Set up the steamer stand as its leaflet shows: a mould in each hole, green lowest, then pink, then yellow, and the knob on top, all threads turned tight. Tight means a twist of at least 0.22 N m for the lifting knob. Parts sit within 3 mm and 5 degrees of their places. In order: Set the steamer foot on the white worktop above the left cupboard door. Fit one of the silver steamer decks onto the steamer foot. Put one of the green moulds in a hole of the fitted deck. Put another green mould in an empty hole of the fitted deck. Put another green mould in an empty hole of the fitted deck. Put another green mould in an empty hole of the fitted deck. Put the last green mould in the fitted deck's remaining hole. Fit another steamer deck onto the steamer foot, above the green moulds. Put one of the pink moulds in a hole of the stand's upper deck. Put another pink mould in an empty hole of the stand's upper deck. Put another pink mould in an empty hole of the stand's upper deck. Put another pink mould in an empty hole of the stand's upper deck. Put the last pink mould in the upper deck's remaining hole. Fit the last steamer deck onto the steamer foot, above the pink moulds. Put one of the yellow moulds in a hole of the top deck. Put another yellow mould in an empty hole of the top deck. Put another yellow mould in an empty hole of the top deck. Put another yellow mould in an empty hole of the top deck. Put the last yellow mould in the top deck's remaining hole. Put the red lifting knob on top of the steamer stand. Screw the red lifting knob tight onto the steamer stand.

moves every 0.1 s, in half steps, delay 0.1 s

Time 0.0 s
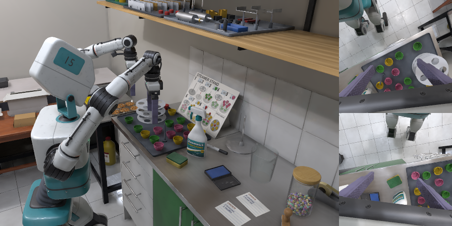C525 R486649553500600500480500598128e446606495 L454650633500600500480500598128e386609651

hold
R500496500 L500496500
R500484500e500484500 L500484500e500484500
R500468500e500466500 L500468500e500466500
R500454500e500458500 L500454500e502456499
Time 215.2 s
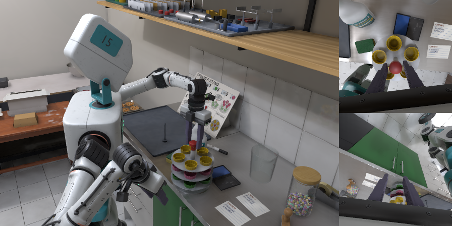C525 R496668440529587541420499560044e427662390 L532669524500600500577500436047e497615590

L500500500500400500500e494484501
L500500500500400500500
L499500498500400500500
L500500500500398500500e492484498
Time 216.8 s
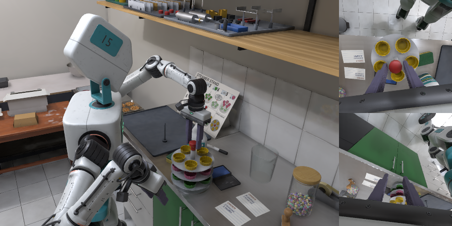C525 R496668440529587541420499560044e427662390 L531669524500600500427499568047e490600586

L500500500500406500478
L500500500500442500500e490488494
L500502500499480498500
hold
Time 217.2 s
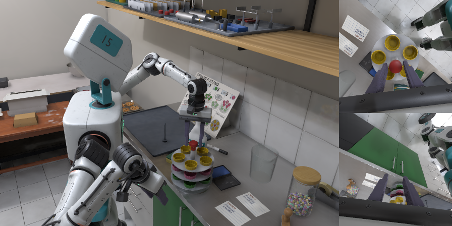C525 R496668440529587541420499560044e427662390 L531669524500600500402500520047e487597584

L501500502500500500500
hold
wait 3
L500500500500546500500
L500500500500592500500e512518509
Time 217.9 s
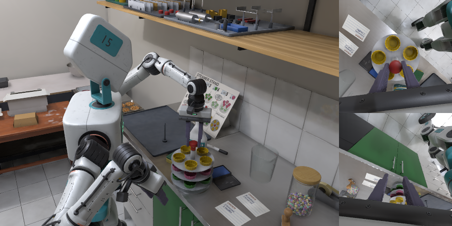C525 R496668440530586541420499560044e427662390 L531669524500600500402500520036e487596585

L500500500500608500500
L500500500500608500500
L501498502500608500500e514520508
L501498502500608500500
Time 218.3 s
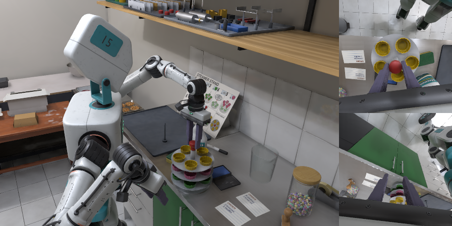C525 R496668440529586541420499560044e427662390 L531669524500600500443500582036e490601587

L501498502500608500500e512518505
L501498502500608500500
L501498502500608500500
L501498502500610500500e509518504
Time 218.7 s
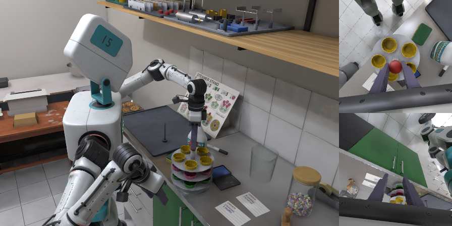C525 R496668440530586541420499560044e427662390 L531669524500600500521500598036e493606589

L501498502500610500500
L501498502500608500500
L501498502500608500500e506514503
L501498502500608500500
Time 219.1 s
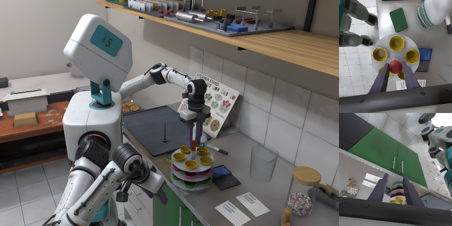C525 R496668440530586541420499560044e427662390 L531670524500600500587500550036e495611589

L501498502500608500500
L501498502500608500500e504512503
L501498502500608500500
L501498502500608500500
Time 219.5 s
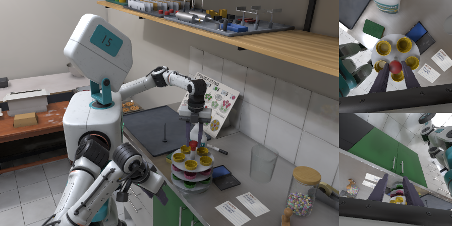C525 R496668440529586541420499560044e427662390 L531670524500600500595500470036e496614590

L501498502500608500500e504512500
L501498502500610500500
L501498502500610500500
L501498502500608500500e503508501
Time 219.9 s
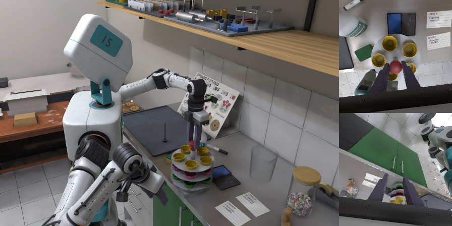C525 R496668440530586541420499560044e427662390 L531670524500600500542500409036e498617590

L501498502500608500500
L501498502500608500500
L503498501500608500500e502508499
L503498501500602500510
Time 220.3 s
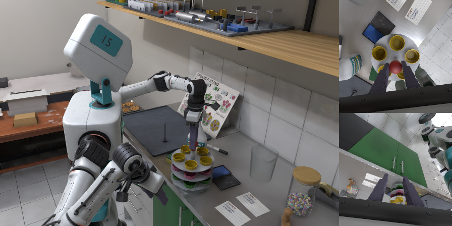C525 R496668440530586541420499560044e427662390 L531670524500600500462500407036e499620589

L503498501500564500500
L501498502500524500500
hold
L500498500
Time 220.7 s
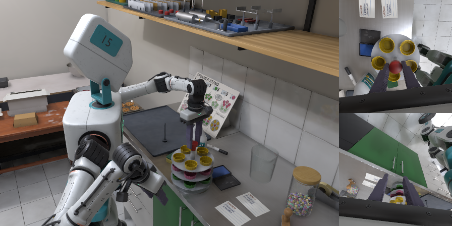C525 R496668440530586541420499560044e427662390 L531670524500600500422500437044e499621589

hold
hold
hold
hold
L499500498500454500500
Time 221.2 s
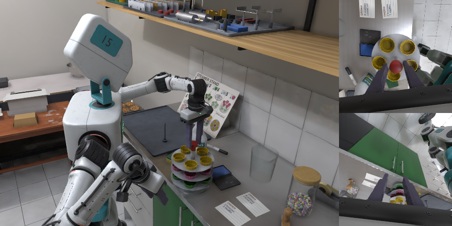C525 R496668440529587541420499560044e427662390 L531669524500600500422500437046e499621589

L499500498500408500500e496486500
L500500500500392500500
L501500502500392500500
L500500500500392500500e496486500
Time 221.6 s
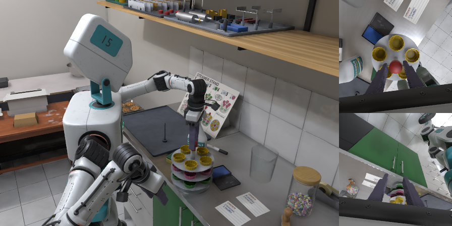C525 R496668440529587541420499560044e427662390 L531669524500600500477500403046e499619589

L500500500500392500500
L500498500500390500500
L500500500500390500500e494486501
L500500500500392500500
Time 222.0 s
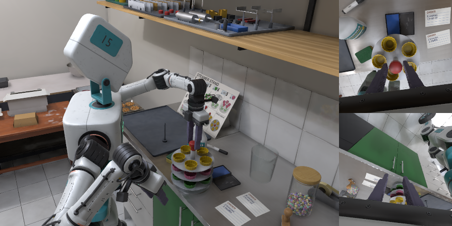C525 R496668440529587541420499560044e427662390 L531669524500600500556500417046e498617590

L500500500500392500500
L500500500500392500500e493482499
L500500500500392500500
L500500500500392500500
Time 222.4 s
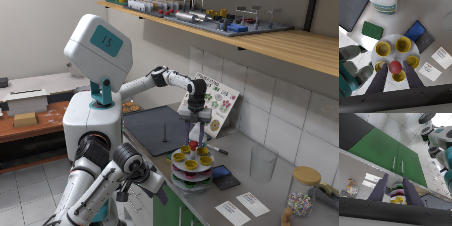C525 R496668440529587541420499560044e427662390 L531669524500600500599500485046e496614590

L500500500500392500500e493482499
L500500500500392500500
L500498500500392500500e491480496
L498500501499390503500
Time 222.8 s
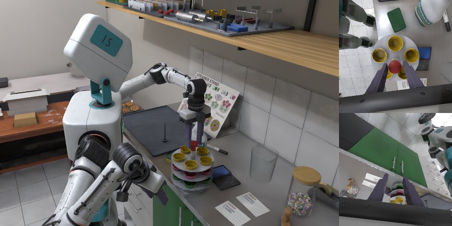C525 R496668440530587541420499560044e427662390 L531669524500600500578500563046e495610589

L500500500500390500500e489480497
L500500500500392500500
L500498500500392500500e488480495
L500500500500392500500
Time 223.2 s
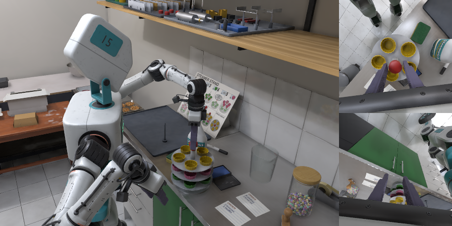C525 R496668440529587541420499560044e427662390 L531669524500600500506500600046e493606589

L500500500500392500500e486478492
L500500500500392500500
L500500500500392500500e486478492
L500500500500392500500
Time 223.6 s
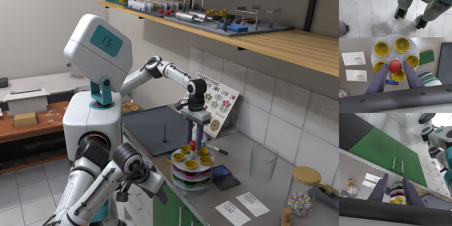C525 R496668440529587541420499560044e427662390 L531669524500600500430500572046e490601587

L500500500500398500478e485478490
L500500500500436500500
L502502499
L500502500
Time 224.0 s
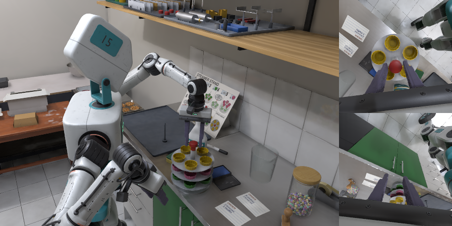C525 R496668440530586541420499560044e427662390 L531669524500600500402500521043e487597585

hold
hold
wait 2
L500502500500546500500
L500502500500592500500e513518511
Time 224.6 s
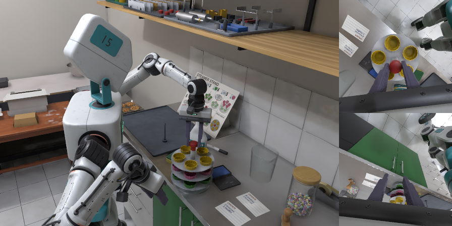C525 R496668440530586541420499560044e427662390 L531669524500600500403500525037e487597585

L500502500500608500500
L500502500498608501500
L500502500498608501500e513522511
L500502500498610501500
